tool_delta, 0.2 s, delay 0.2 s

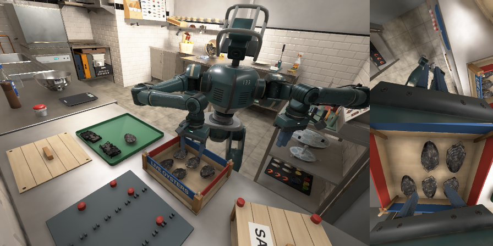R 62 441 529, 1 100 -1, -90 1 44, 67. L 417 377 531, 0 100 0, -96 0 -27, 14. Base. Camera 543, 4 51 86, 100 -8 0

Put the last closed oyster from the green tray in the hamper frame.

R497590499499500466504 L500500500 B500500500
